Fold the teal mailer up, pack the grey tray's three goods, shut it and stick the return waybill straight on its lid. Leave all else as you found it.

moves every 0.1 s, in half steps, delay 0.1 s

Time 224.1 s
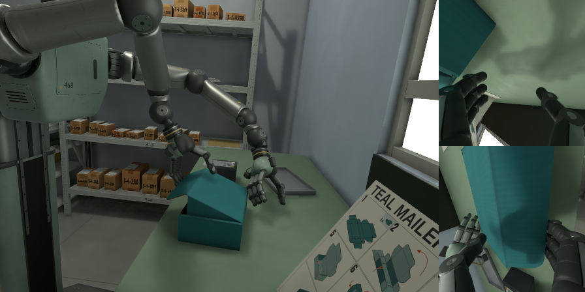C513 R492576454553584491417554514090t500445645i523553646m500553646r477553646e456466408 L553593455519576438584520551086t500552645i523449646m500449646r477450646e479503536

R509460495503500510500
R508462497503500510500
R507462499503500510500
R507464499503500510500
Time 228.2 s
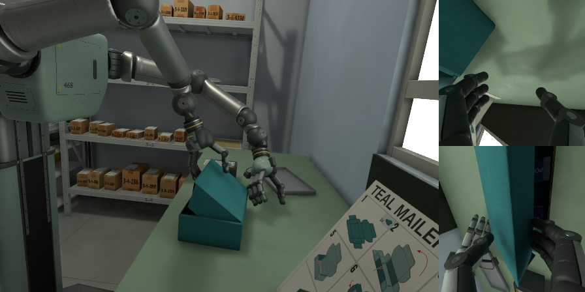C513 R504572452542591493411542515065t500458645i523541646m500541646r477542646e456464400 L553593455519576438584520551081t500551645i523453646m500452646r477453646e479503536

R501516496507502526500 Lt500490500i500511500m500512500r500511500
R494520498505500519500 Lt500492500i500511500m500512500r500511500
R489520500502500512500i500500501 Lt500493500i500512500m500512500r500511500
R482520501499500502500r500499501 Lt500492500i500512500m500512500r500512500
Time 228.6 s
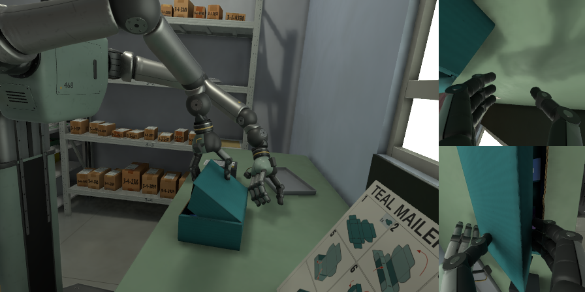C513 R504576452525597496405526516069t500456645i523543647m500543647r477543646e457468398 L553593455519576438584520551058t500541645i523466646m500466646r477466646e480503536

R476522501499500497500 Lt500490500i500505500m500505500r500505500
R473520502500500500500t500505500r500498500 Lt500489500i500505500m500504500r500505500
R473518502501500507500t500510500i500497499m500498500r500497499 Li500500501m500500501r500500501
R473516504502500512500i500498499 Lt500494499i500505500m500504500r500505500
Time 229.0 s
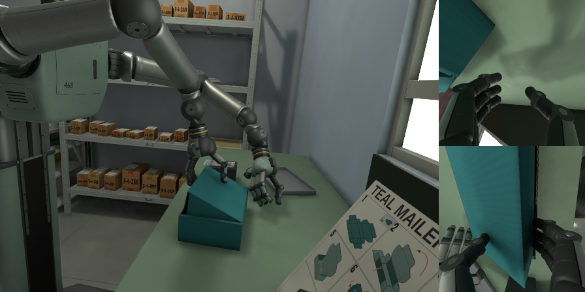C513 R500579453527596495405527516075t500451644i523543647m500543647r477544647e458470398 L553593455519576438584520551039t500531645i523474647m500474646r477474647e480503536

R468516504503500514500t500513500i500497499m500497500r500499500 L501490503t500499500i500501500m500501500r500501500
R471520503503500514500t500511500i500499500r500498500 L522464520501506498500t500497500i500502500m500502500r500502500
R475524503503500514500t500512500i500499500m500498500e504516506 L539438542502512494500t500495499i500503499m500503499r500503499
R480526503502498512500t500511500i500499500m500498500r500498500e504518506 L525430562504518491500t500486496i500508498m500508498r500508498
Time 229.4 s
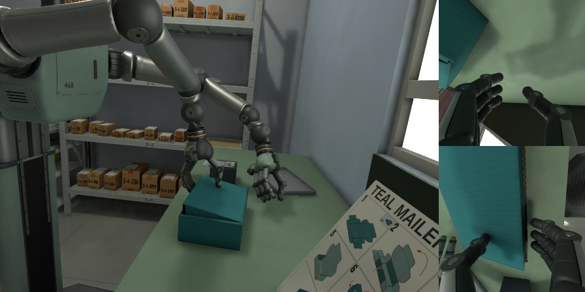C513 R496583453519598496403520517070t500453645i523541646m500541647r477541646e459472398 L557588458518576438585519548034t500527645i523476647m500476647r477477647e480501536

R484526502503498510500t500504500i500501500m500501500r500501500e505522504 L497434578504522489500t500499500i500500499m500501500r500500499
R487518501501500507500 L467442582503520486500t500501502i500498501m500498501r500498501
R487506501501500507500 L447446580505518483500t500504502i500496501r500496501
R485462500t500505501 L433456577506516481500e455448592
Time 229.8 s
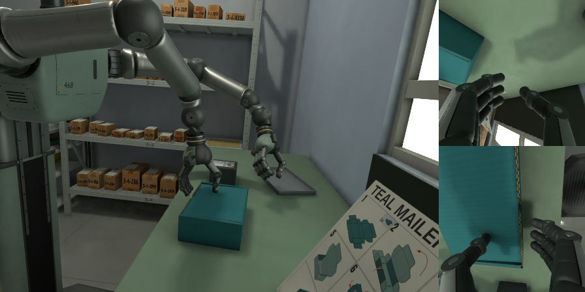C513 R494586454516599497403516517070t500453644i523541646m500541647r477541646e459474398 L555575475516577438593509536028t500523644i523478646m500478646r477478646e477491547

R488424493t500506501 L427462570506514481500e447458591
R510426459507500503500t500502500 L419468567507512481500e436484595
R533456423516500504500 L417472568508512480500
R547474405517498505500t500499500 L416480565510512476500e419508588
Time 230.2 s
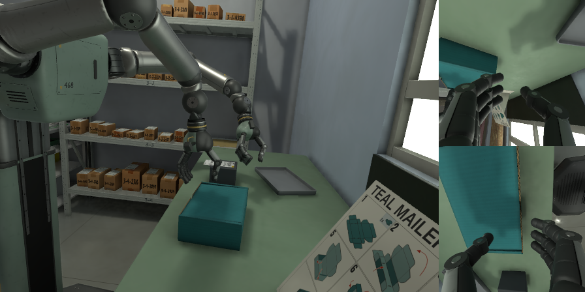C513 R495574449513599501402513517065t500458645i523541646m500541647r477541646e457467392 L539568492522577440596493526029t500524645i523477647m500477647r477477647e464482570

R550480402518498503500 L416486565510510474500e409520587
R548482407518498503500 L414494569512510475500
R548480407518500503500 L412500570513508473500
R547480405518500503500 L412506568512508470500
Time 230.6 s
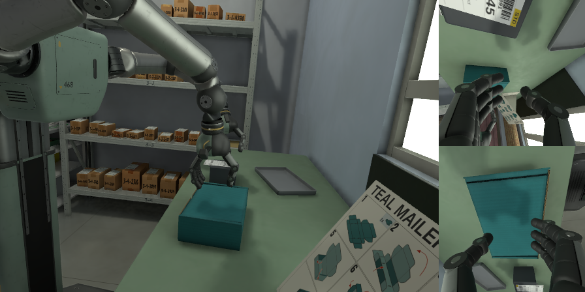C513 R507570428510598514402507517066t500457645i523541646m500541647r477541646e451466371 L521565506533576445594472517029t500524645i523477647m500477647r477477647e443485589

R547482405518498503500 L414512565514508471500
R549482405516498502500 L418520564516508470500
R549482403516500502500 L421530568518508466500
R548482407518500503500 L424538567516506465500
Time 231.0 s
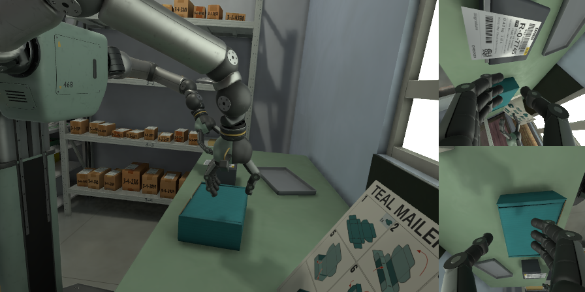C513 R518566408507596527401503517066t500457645i523541646m500541647r477541646e447469359 L502569521547573451586449508029t500524645i523477647m500477647r477477647e415495602

R546482413516500502500 L427546564516506465500
R527488444509500499500 L435554560518506466500e395498499
R507496481503500499500 L444556555516506470500e439474497
L464536535512504481500e477476499
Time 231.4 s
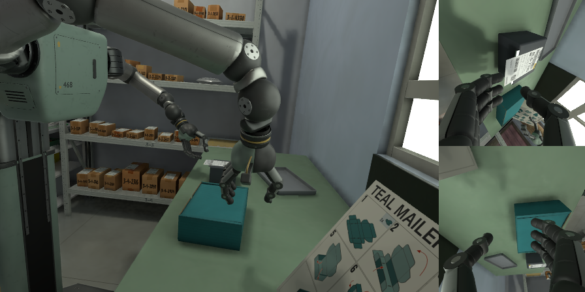C513 R526563393506593537401500517066t500457645i523541646m500541647r477541646e446472357 L488580535563565457571429496029t500524645i523477647m500477647r477477647e386500603

L488510513
L500498500
R498498499
L501498496
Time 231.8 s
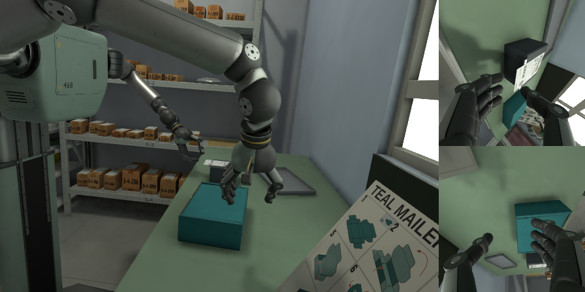C513 R526563394506593536401500517066t500457645i523541646m500541647r477541646e447472357 L485583539566563459567426493029t500524645i523477647m500477647r477477647e383496603

L514506491e539496505
L527516485e569494506
L532518485e573490506
L529512486e559494502
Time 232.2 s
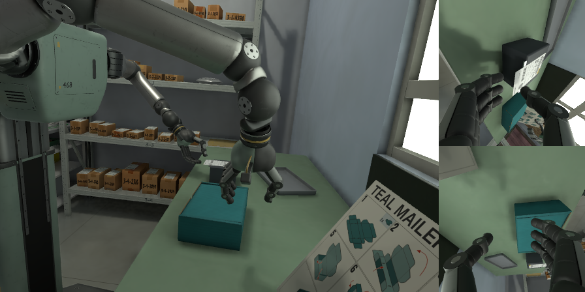C513 R526563394506593536401500517066t500457645i523541646m500541647r477541646e447472357 L489585537566563459567426493029t500524645i523477647m500477647r477477647e390496604

L527506487e556496499
L524506488
L512504492
hold
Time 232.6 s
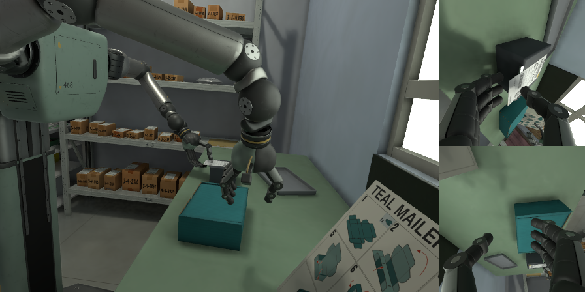C513 R526563394506593536401500517066t500457645i523541646m500541647r477541646e447472357 L495588534566563459567426493029t500524645i523477647m500477647r477477647e402495604

hold
Lt500499500i500502500m500502500r500502500
Lt500495500i500505500m500505500r500505500
L499498497
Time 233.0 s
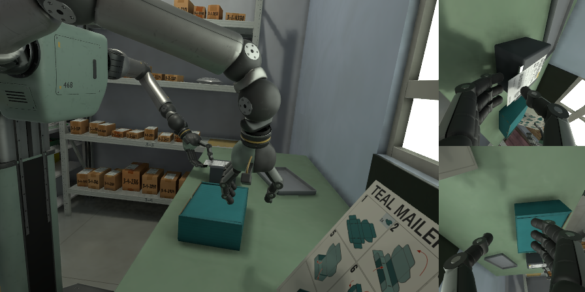C513 R526563394506593536401500517066t500457645i523541646m500541647r477541646e446472357 L495588534566563459567426493028t500524645i523478647m500478647r477478647e402495604

Lt500495500i500505500m500505500r500505500
Lt500495500i500505500m500505500r500505500
Lt500495500i500505500m500505500r500505500
Lt500495500i500505500m500505500r500505500
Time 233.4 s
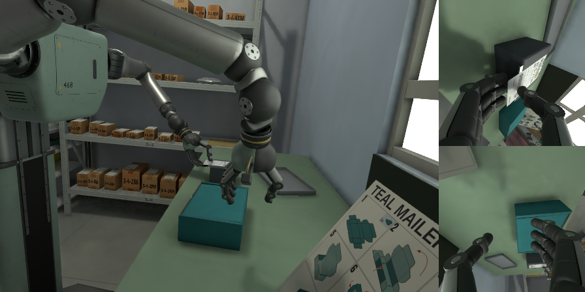C513 R526563394506593536401500517066t500457645i523541646m500541647r477541646e447472357 L496588534566563459567426493016t500518645i523484647m500484647r477484647e402495604

Lt500495500i500505500m500505500r500505500
L498498499t500495500i500505500m500505500r500505500
Lt500495500i500505500m500505500r500505500
Lt500501500i500505500m500505500r500503500
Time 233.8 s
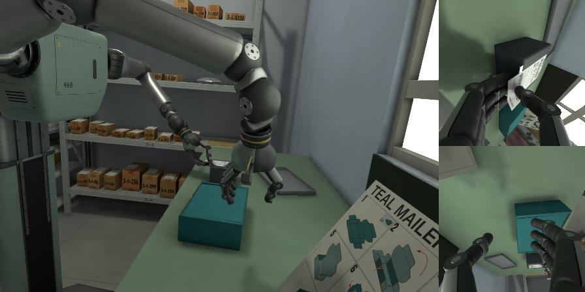C513 R526563394506593536401500517066t500457645i523541646m500541647r477541646e447472357 L496588534566563459567426493006t500513645i523490647m500490647r477489647e402495604

Lt500501500i500505500m500505500r500500499
Lt500497499i500500499m500501500r500503499
Lt500493498i500501499m500501499r500504499
Lt500490496i500502498m500502498r500505498
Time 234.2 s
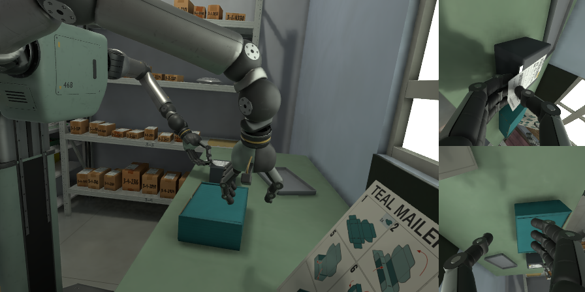C513 R526563394506593536401500517066t500457645i523541646m500541647r477541646e447472357 L496588534566563459567426493002t500513645i523493646m500493647r477489647e402495604

Lt500490496m500503498r500506498
L498496499m500504498
L500482500
L504464500t500492497
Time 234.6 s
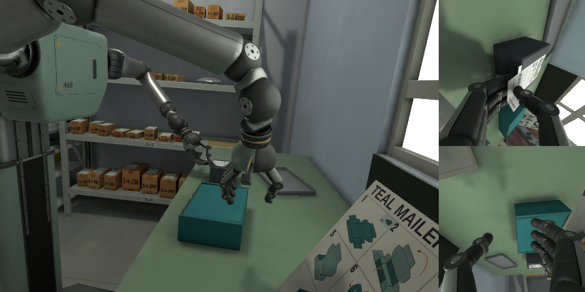C513 R526563394506593536401500517066t500457645i523541646m500541647r477541646e447472357 L496587534566563459566426493000t500511644i523495645m500493646r477491647e402495604

L506454500m500504498
L509450499t500495498i500506498
L512442496498500499500i500505498r500502499
L513436494t500499500i500501500m500504499r500501500
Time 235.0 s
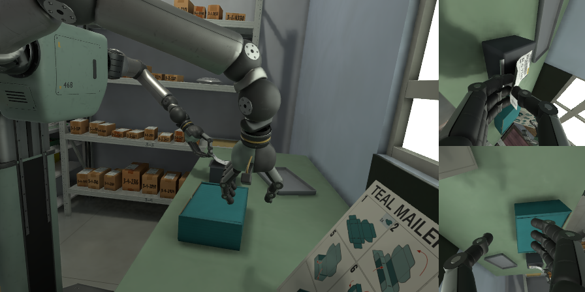C513 R526563394506593536401500517066t500457645i523541646m500541647r477541646e447472357 L498577534566563459567426493000t500508643i523496645m500493646r477495645e398494604

L516426498t500501500i500498501m500502499r500499500
L519416495
L522416487i500498501
L524422473503502499500t500499500m500502500
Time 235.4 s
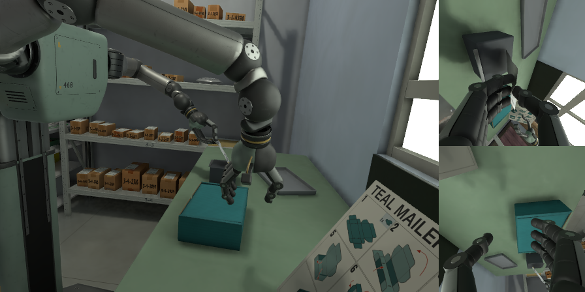C513 R526563394506593536401500517066t500457645i523541646m500541647r477541646e447472357 L502561534566563458567426494000t500509644i523495645m500494646r477494645e394492604

L524450441503504499500
L525478411503506499500
L525492394503508499500
L523496395505508498500
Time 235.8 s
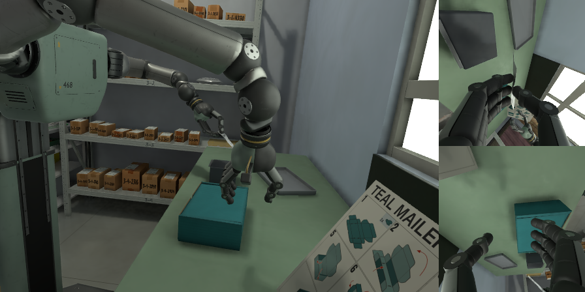C513 R526563394506593536401500517066t500457645i523541646m500541647r477541646e447472357 L508552519565563457566426490000t500509644i523494646m500494646r477494645e406492603

L516496395505508498500m500502499
L513496393503508497500e613502459
L510498394503508497500e611496449
L507498395505508498500
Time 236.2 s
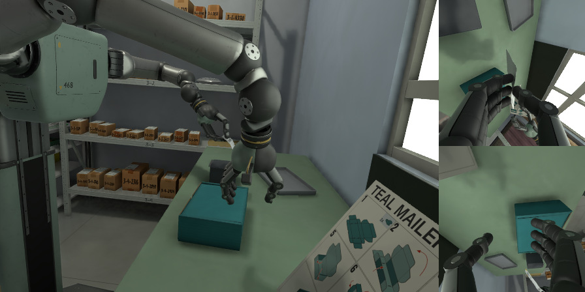C513 R526563394506593536401500517066t500457645i523541646m500541647r477541646e446472357 L513552496563563455564425484000t500509644i523494646m500494646r477494645e430493597

L504500394505506498500
L499502394503504497500
L497502393503504497500e594494410
L495502393505504498500
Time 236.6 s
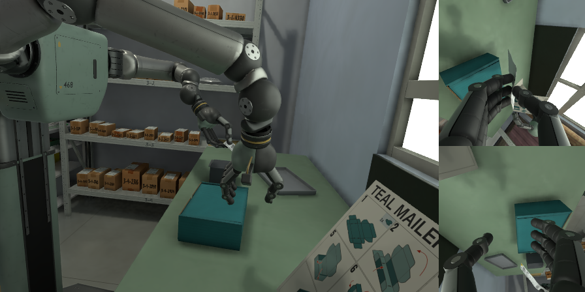C513 R526563394506593536401500517066t500457645i523541646m500541647r477541646e446472357 L514553472562564454562425478000t500509644i523494646m500494646r477494645e453493582

L495502393
L497502393503502499500
L498502392503502499500
L496502402e552494392
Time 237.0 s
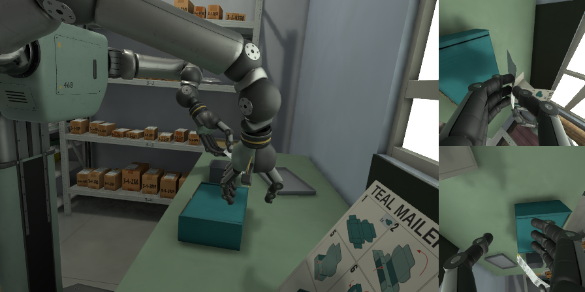C513 R526563394506593536401500517066t500457645i523541646m500541647r477541646e446472357 L514554449562565455561425475000t500509644i523494646m500494646r477494645e471492560

L496500440503500499500
L497498481
hold
hold
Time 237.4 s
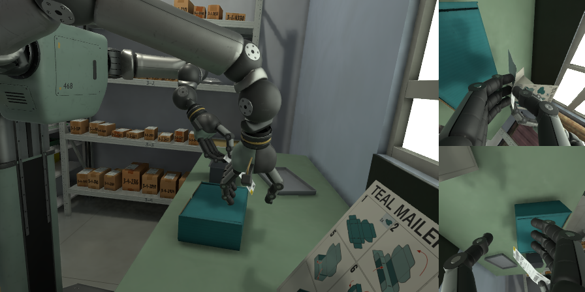C513 R526563393506593537401500517066t500457645i523541646m500541647r477541646e446472357 L514554437562565456560425473000t500509644i523494646m500494646r477494645e478490544

hold
hold
hold
L499500502
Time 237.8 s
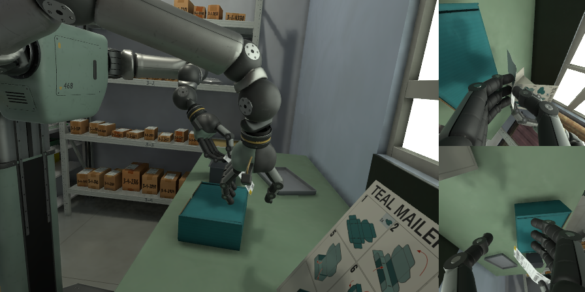C513 R526563393506593537401500517066t500457645i523541646m500541647r477541646e446472357 L514554438562565456560425473000t500509644i523494646m500494646r477494645e478491544

hold
hold
hold
hold
R488506514491500501500t500503500i500496500m500496500r500496500 L485522500494490500500
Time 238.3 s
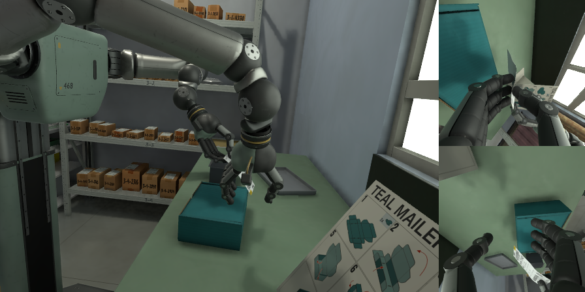C513 R526563394506593537401500517066t500457645i523541646m500541647r477541646e446472357 L514554438562565456560425473000t500509644i523494646m500494646r477494645e478491544

R479514530484500502500t500507500i500493500m500493500r500493500e513486527 L471544503489482500500
R479516537481498503500t500510500i500490500m500490500r500490500e516486535 L463546507494486500500m500503499r500501500
R479516537480498503500t500512500i500489500m500489500r500489500e520500536 L460540508498494499500
R477516536479500504500t500512500i500488500m500488500r500488500e519510533 L461538506
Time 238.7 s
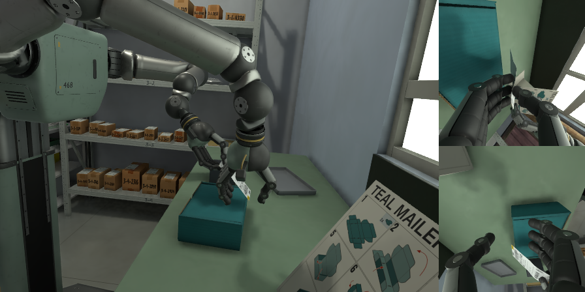C513 R523565398504596528401500517055t500462645i523535646m500535647r477535646e448470361 L510562439566563458562424482000t500509644i523494646m500494646r477494645e478496542

R475516535480500503500t500512500i500488500m500488500r500488500 L465536506
R475516535480500503500t500512500i500488500m500488500r500488500 L470536505
R478514534481500503500t500512500i500488500m500488500r500489500 L474534505
R479516537481500505500t500505500i500499500m500499500r500499500 L477534504
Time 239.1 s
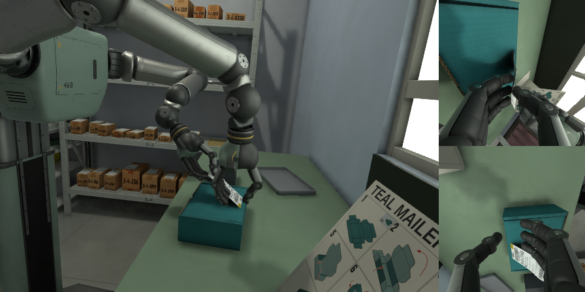C513 R518570405502599512401500516028t500475645i523521647m500521647r477521647e451470367 L502570440566563459562424483000t500509644i523494646m500494646r477494645e478502542

R478516532481500503500t500509497i500496499m500496499r500496499 L482532501
R486508520488500502500t500502500i500498500m500498500r500499500 L491518501
Rt500504500i500495500m500495500r500496500 L496504500
Rt500503501m500496500r500496500
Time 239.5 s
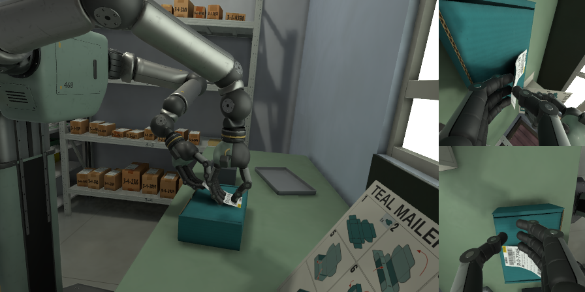C513 R514573412500600500401500516014t500484644i523515646m500515646r477516646e454470376 L499577441566563459562424483000t500509644i523494646m500494646r477494645e477505542

Rt500503499i500498499m500498499r500498499
Rt500513495i500493498m500493498r500493498
Rt500501500i500499500m500499500r500498500
R497498501t500504499i500498500m500498500r500499500 L498496499
